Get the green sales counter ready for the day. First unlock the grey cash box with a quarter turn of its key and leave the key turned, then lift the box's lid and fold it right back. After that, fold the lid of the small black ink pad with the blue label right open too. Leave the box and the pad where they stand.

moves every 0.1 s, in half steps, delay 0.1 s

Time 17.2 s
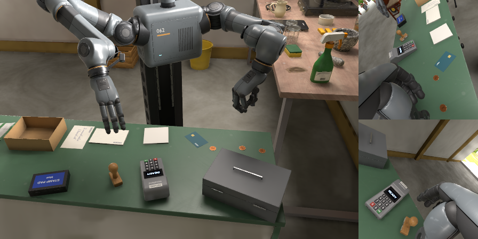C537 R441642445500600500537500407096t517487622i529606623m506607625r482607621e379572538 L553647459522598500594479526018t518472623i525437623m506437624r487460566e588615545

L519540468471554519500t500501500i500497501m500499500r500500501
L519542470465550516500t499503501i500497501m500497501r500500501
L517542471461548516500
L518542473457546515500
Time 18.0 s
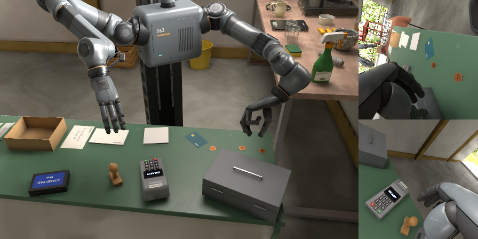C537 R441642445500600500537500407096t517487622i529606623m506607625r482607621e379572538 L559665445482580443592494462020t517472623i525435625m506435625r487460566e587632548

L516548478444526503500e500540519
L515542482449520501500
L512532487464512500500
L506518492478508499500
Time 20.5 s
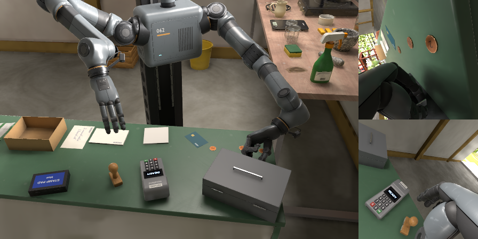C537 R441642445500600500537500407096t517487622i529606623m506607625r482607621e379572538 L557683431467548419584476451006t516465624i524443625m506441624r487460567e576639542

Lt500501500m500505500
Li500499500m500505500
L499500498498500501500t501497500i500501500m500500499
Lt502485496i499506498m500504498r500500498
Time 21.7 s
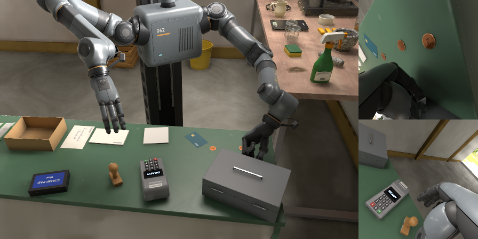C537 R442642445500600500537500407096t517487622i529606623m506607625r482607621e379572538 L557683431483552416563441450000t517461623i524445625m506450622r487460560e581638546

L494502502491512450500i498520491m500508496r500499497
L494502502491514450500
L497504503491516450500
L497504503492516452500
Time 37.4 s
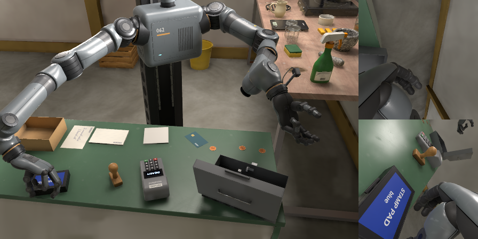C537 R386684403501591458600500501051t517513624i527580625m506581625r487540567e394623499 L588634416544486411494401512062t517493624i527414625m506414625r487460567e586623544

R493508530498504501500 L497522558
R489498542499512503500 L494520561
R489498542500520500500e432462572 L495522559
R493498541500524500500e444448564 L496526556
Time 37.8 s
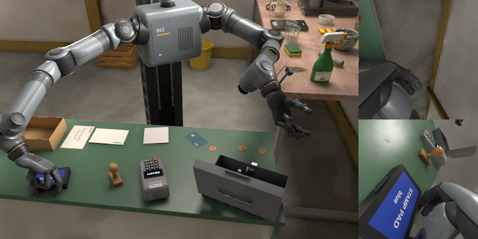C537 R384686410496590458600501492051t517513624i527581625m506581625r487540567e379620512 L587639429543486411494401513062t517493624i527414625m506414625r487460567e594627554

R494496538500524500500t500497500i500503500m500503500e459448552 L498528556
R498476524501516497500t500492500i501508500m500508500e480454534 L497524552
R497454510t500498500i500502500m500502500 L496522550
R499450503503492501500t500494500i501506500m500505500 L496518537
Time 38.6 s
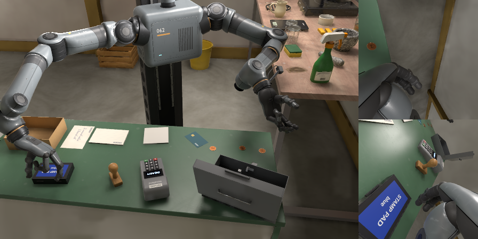C537 R384675417495592462600507505087t517495624i528598625m506599625r487540567e377612515 L586646444544486411494401513062t517493624i527414625m506414625r487460567e600630565

R505498513513448514500i500504500
R506498513513448514500t500499500
R506498513513448514500
R508500512513448514500
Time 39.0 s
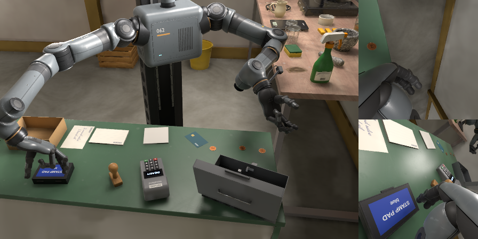C537 R385675420499595470589514543094t517491623i529602625m506602625r487540567e386617504 L586646444544486411494401513062t517493624i527414625m506414625r487460567e600631565

R506500513513448514500
R506498513513446514500
R508496512513448514500
R509496514515448514500
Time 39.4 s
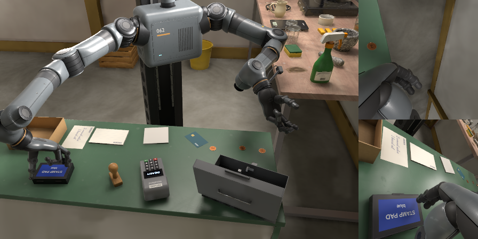C537 R387674423500598479564516575093t517492623i529602625m506602625r487540567e398618495 L586646444544486411494401513062t517493624i527414625m506414625r487460567e600630565

R509498514513448514500
R508498512513446514500e528490484
R506498513513448514500e516476490
R508496512513448512500e503476497
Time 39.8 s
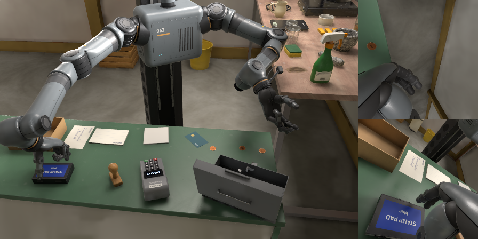C537 R388674426496599488529512595093t517492623i529602625m506602625r487540567e404616492 L586646444544486411494401513062t517493624i527414625m506414625r487460567e600630565

R508498512513452512500e495482504
R505500509507470508500e494488500
hold
hold
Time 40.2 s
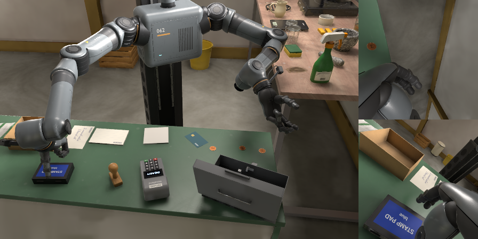C537 R389674428493599493505508600093t517492623i529602625m506602625r487540567e403613492 L586646444544486411494401513062t517493624i527414625m506414625r487460567e600630565

R498500501500500500500
hold
R501504502
R499522503501498497500
R497542503502496495500
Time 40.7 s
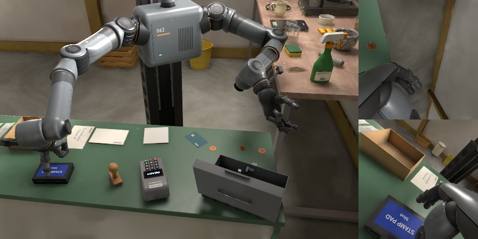C537 R389674428493599493505508600093t517492623i529602625m506602625r487540567e403614492 L586646444544486411494401513062t517493624i527414625m506414625r487460567e600630565

R497554503504496494500
R498552505503496497500
R499534504
hold
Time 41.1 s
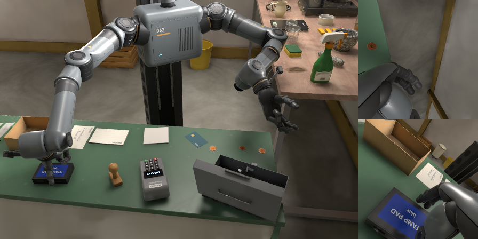C537 R388685429496600495502505600093t517492623i529602625m506602625r487540567e406619491 L586646443544486411494401512062t517493624i527414625m506414625r487460567e600630565

hold
hold
R499500498t500503500i500498500m500498500
R497504499499500498500t500504501i500499500m500499500
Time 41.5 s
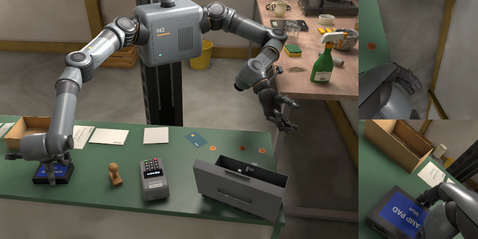C537 R389685429496600495502505600093t517492623i529602625m506602625r487540567e406619491 L586646444544486411494401513062t517493624i527414625m506414625r487460567e600630565

R499506498t500513502i500495501m500494500r500500498
R500506500t500501500i500499500m500501500r500499500
R500500500t500507501i500497501m500496500r500500499
Rt500512501i500494501m500493500r500500497
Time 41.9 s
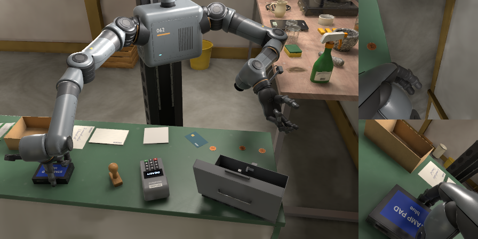C537 R388686429497600495502505600083t517499625i528599625m506600625r487540566e407620490 L586646444544486411494401513062t517493624i527414625m506414625r487460567e600630565

Rt500519501i499491501m500490500r500500497
Rr500500497
Rt501515500i499490501m500493500r500500497
Ri499490501m500493500
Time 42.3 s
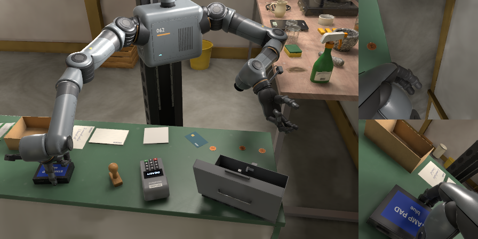C537 R388686429497600495502505600073t516505625i528596625m506594625r487540563e407620490 L586646444544486411494401513062t517493624i527414625m506414625r487460567e600630565

R497496499t501488498i500503499m500506500r500500504
R497492499t501486498m500507500
R500490500t501502500i500499500m500496500r500500504
Rt501521501i499490502m500485499r500501499
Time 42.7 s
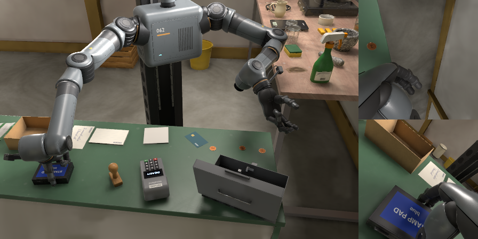C537 R388685428497600495502505600086t517495624i528598625m506599625r487540565e407619491 L586646444544486411494401513062t517493624i527414625m506414625r487460567e600630565

Rt501537499i499483502m500479498r500500497
Rt500496499i500501500m500499500r500500501
Rt500507500i500495500m500494499r500500501
Rt501521500i499489501m500488499r500500499
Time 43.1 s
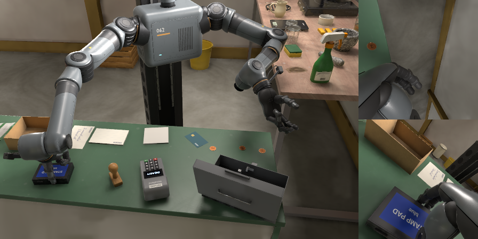C537 R388685428497600495502505600075t517502624i528595626m506591625r487540565e407619491 L586646444544486411494401513062t517493624i527414625m506414625r487460567e600630565

Rt502531499i499485501m500485498r500500497
R500498500i499487501r500500497
R503498501502500506500t502531498i499485500m500484498r500500497
R505498502504500518500i499485500r500500497
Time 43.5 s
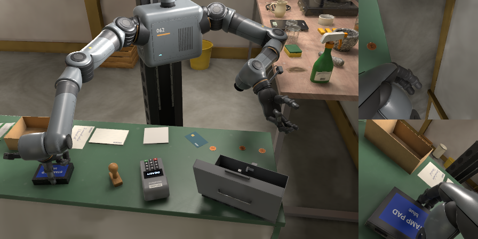C537 R388685428496600495502505600072t517503625i528593626m506590624r487540562e407619491 L586646444544486411494401513062t517493624i527414625m506414625r487460567e600630565

R507500502505500528500
R507500502507500532500r500501497
R509502501507498533500
R509506501507498533500
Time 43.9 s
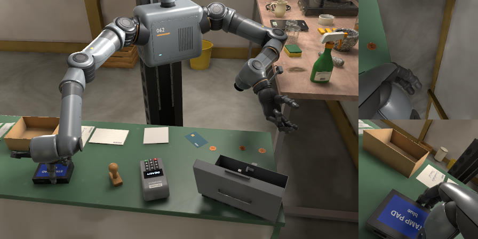C537 R389684429477597499502502600072t516503625i528593625m506590624r487541559e410620489 L586646444544486411494401513062t517493624i527414625m506414625r487460567e600630565

R508508504509498531500m500485499r500501498e536510488
R508508504509498531500e543506485
R507506502507498527500e543508489
hold
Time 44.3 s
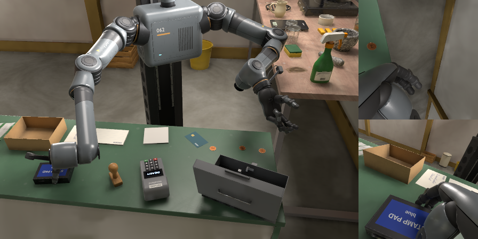C537 R390684429455589503500497600072t517503625i528593625m506589624r487542557e417621487 L586646444544486411494401513062t517493624i527414625m506414625r487460567e600630565

R501506502
hold
hold
R500500500500500500500
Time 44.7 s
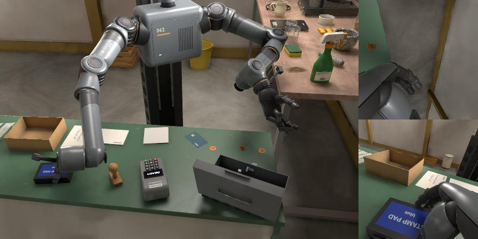C537 R390684429452587503500496600071t517504625i528592625m506590625r486542556e418622487 L586646444544486411494401513062t517493624i527414625m506414625r487460567e600630565

hold
hold
hold
hold
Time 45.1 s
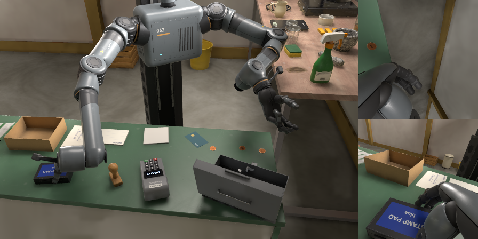C537 R390684429451587503500497600070t517504625i528591625m506591625r486542556e418621487 L586646444544486411494401513062t517493624i527414625m506414625r487460567e600630565

R500502500t501522499i500491500m500487498
Rt500507500i500497500m500496499
Rt500499500i500501500m500501500
Rt500499500i500501500m500501500
Rt500499500i500502500m500502500
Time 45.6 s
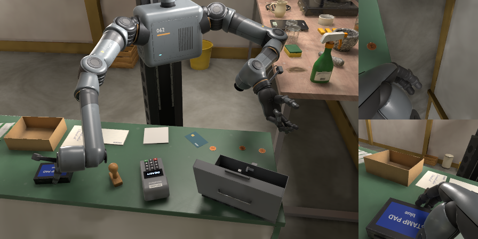C537 R390684429452587503500496600075t517501624i528593625m506592625r486542556e418622487 L586646444544486411494401513062t517493624i527414625m506414625r487460567e600630565

Rt500498500i500502500m500502500
Rt500495500i500505500m500508500r500499502
Rt500491499i500504501m500508500r500499505
Rt500493499i500505500r500498507
Rr500498506
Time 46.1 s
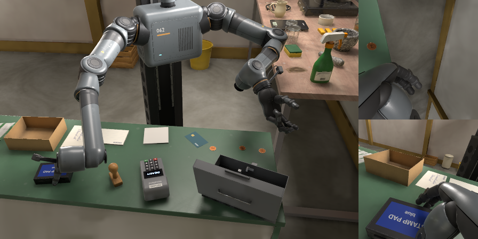C537 R390684429452587503500496600088t517495624i528599625m506600625r487541560e418622487 L586646444544486411494401513062t517493624i527414625m506414625r487460567e600630565

R498500501499500498500t500499500r500499505
R496502501497500486500
R492502503495502474500r500501502
R491500503494502470500
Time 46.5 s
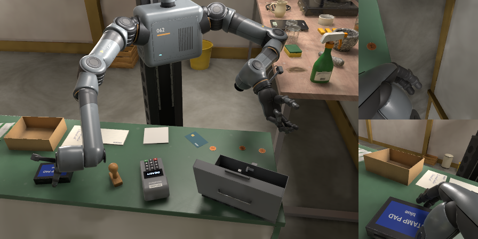C537 R390685429458591502500498600092t517492623i529601625m506601625r487540565e414620488 L586646444544486411494401513062t517493624i527414625m506414625r487460567e600630565

R492498501493502468500r500500501
R494498500493500468500
R494498500493500468500
R492500501493502468500
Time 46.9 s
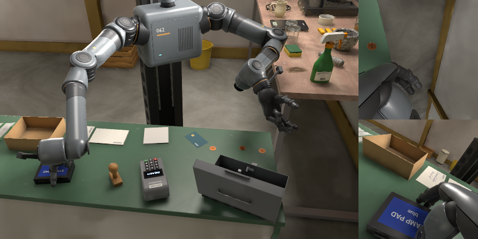C537 R389685430479598498501502600092t517492624i529601625m506601625r487540567e407617490 L586646444544486411494401513062t517493624i527414625m506414625r487460567e600630565

R490500501494502470500
R494500500495502480500
hold
hold
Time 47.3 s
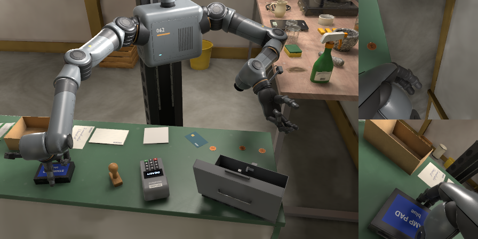C537 R388685429497600495503506600092t517492624i529601625m506601625r487540567e405617491 L586646444544486411494401513062t517493624i527414625m506414625r487460567e600630565

R503500501
R503504501501498502500
R501508502
R501510502
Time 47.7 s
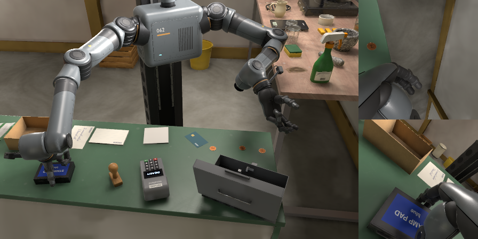C537 R388686430496600495502505600092t517492624i529601625m506601625r487540567e405617491 L586646444544486411494401513062t517493624i527414625m506414625r487460567e600630565

R500500500
Rm500501500
hold
hold
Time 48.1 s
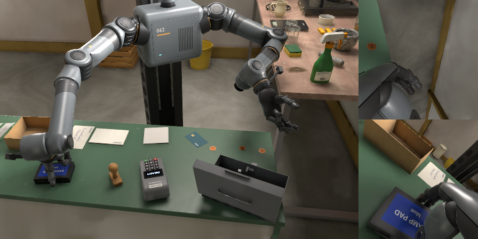C537 R388686430496600495502505600092t517492624i529601625m506601625r487540567e405617491 L586646444544486411494401513062t517493624i527414625m506414625r487460567e600630565

hold
hold
R500494500
R498490501t500503500i500498500m500497500
Rt500505500i500495500m500495500
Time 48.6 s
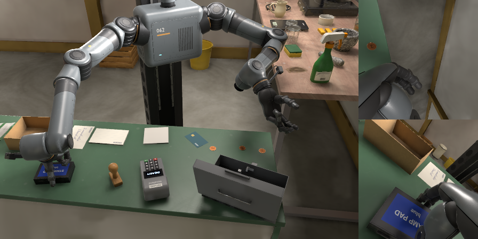C537 R388685430496600495502505600091t517493624i528600625m506601625r487540567e405617491 L586646444544486411494401513062t517493624i527414625m506414625r487460567e600630565

Rm500495500
Rt500504500i500496500m500495500
Rt500504500i500496500m500495500
Rt500505500i500496500m500495500
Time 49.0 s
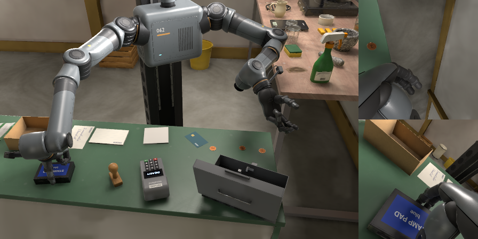C537 R388685430496600495502505600079t517499624i528595625m506594625r487540567e404617491 L586646444544486411494401513062t517493624i527414625m506414625r487460567e600630565

Ri500496500m500495500
Rt500499500i500501500m500495500
Rt500501500i500501500m500499500
Rt500513501i500494501m500495500r500500499
Rt501528500i499487501m500490499r500500497
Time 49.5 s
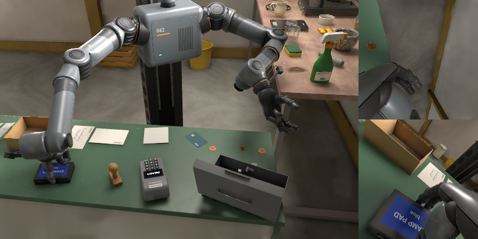C537 R388685430496600495502505600075t517500624i528593625m506591625r487540566e404617491 L586646444544486411494401513062t517493624i527414625m506414625r487460567e600630565

Rt502536497i499483500m500485498
R503498501501500502500t502534497m500484498r500500497
R504498501503500514500i499483500r500500497
R505500502507500525500r500500497
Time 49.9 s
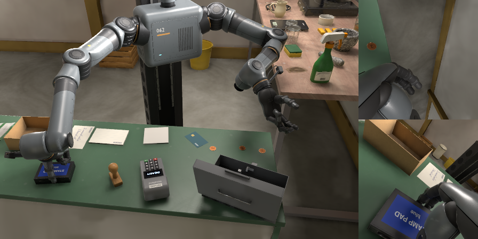C537 R388685430492600496502505600071t516503624i528592625m506591624r487540563e405616491 L586646444544486411494401513062t517493624i527414625m506414625r487460567e600630565

R507502502508498529500r500500497
R509502501507498532500
R507504502507498532500t503533497r500501497
R508506504507498533500
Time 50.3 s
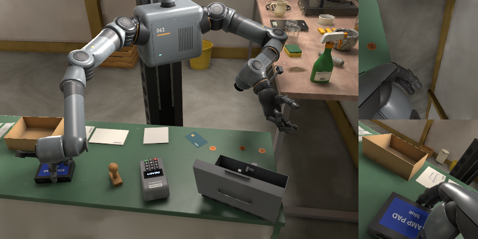C537 R389684430471596500501500600072t516502624i528592625m506590624r487540560e409618489 L586646444544486411494401513062t517493624i527414625m506414625r487460567e600630565

R506506504509498533500
R507508502509498531500r500501498
R505508502505498520500
R501506502503500508500
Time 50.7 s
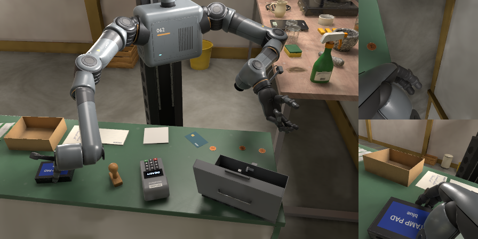C537 R390684431452588503500496600072t518502624i528592625m506590624r487542557e414621488 L586646444544486411494401513062t517493624i527414625m506414625r487460567e600630565

hold
hold
R500500500500500500500
hold
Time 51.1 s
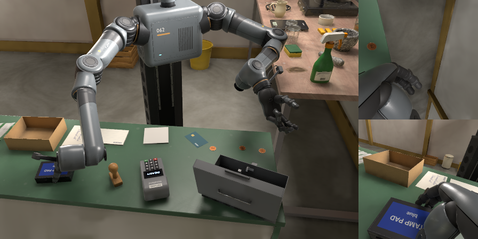C537 R390684431452587503500497600072t518502624i528592625m506590624r487542556e414621488 L586646444544486411494401513062t517493624i527414625m506414625r487460567e600630565

hold
hold
R500502500
Rt500522499i499489500m500491499r500501500
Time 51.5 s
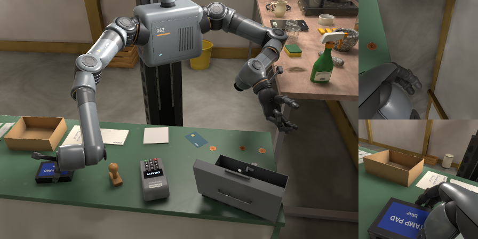C537 R389684430452588503500497600072t517502624i528592625m506590624r487542556e415621488 L586646444544486411494401513062t517493624i527414625m506414625r487460567e600630565

R499504503t500505500i500497500m500498500r500501500
R499504503503500501500t500499500i500501500m500501500r500499500
R499504503t500499500i500502500m500502500r500499500e509498497
Rt500499500i500502500m500502500
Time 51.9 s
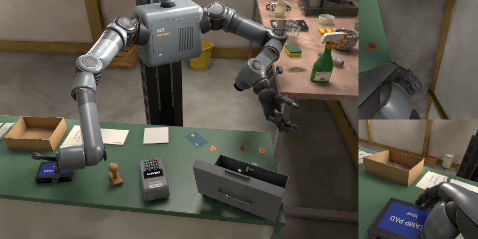C537 R389685431452587504500496600076t517500624i528594625m506591624r487542557e415621488 L586646444544486411494401513062t517493624i527414625m506414625r487460567e600630565

Rt500499500i500502500m500503500
Rt500493500i501506500m500509500r500500502
Ri500504501r500499505
Ri500503500r500498506
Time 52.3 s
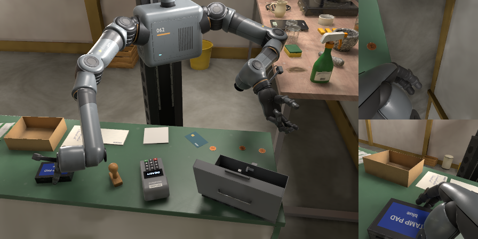C537 R389685431451587504500496600089t517494624i528600625m506599624r487541558e416621487 L586646444544486411494401513062t517493624i527414625m506414625r487460567e600630565

Rt500499500m500502500r500498506
Rr500500505
Ri500501500r500501504
Ri500501500
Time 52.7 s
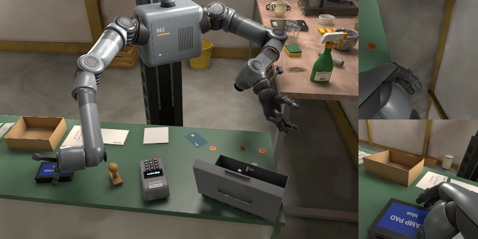C537 R389685431451587504500495600091t517493624i528600625m506600624r487540565e416621487 L586646444544486411494401513062t517493624i527414625m506414625r487460567e600630565

hold
R500498500499500496500
R498498501495500487500
R496498501492498477500
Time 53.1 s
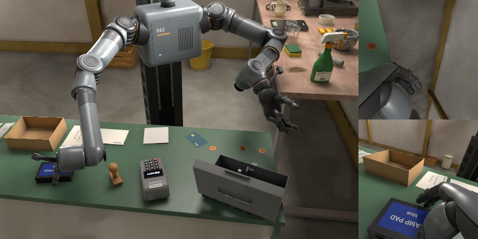C537 R389685431455589503500497600091t517493624i529601625m506600624r487541566e413620488 L586646444544486411494401513062t517493624i527414625m506414625r487460567e600630565

R494498502491500469500
R494498502491500467500
R494498502489500468500
R494498502488500466500
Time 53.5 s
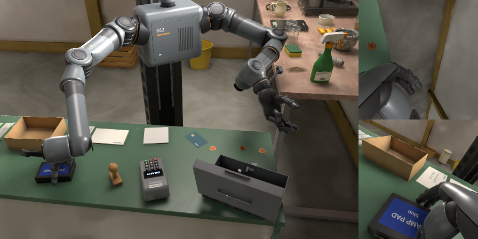C537 R389685431476597496500504600091t517493624i529601625m506600624r487541566e403615492 L586646444544486411494401513062t517493624i527414625m506414625r487460567e600630565

R494498502490500465500
R494500502492500471500
R499500503495500485500
hold
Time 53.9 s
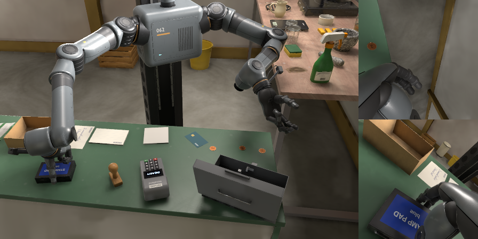C537 R389685431496599490501510599091t517493624i529601625m506600624r487541566e397613495 L586646444544486411494401513062t517493624i527414625m506414625r487460567e600630565

hold
R500500500t500501500i500499500m500498501
Rt500505500i500495500m500494501
Rm500494500
